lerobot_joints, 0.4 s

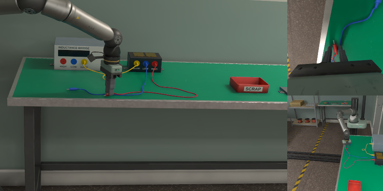R joints 36 74 55 78 -63 63 -171, 653 -67 21, -2 -1 -100, -35 94 0, 21. Torso joints 523. Base. Camera 511 -1925 666, 14 93 -33, 99 -13 7
{"j1.pos": 36.5, "j2.pos": 73.6, "j3.pos": 55.4, "j4.pos": 77.7, "j5.pos": -63.4, "j6.pos": 62.9, "j7.pos": -171.4, "grip.pos": 19, "t1.pos": 522.7, "forward.pos": 0.0, "left.pos": 0.0, "turn_left.pos": 0.0}

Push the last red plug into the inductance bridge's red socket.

{"j1.pos": 36.2, "j2.pos": 73.8, "j3.pos": 54.9, "j4.pos": 77.5, "j5.pos": -63.4, "j6.pos": 62.5, "j7.pos": -171.4, "grip.pos": 19, "t1.pos": 521.7, "forward.pos": 0.0, "left.pos": 0.1, "turn_left.pos": 0.0}
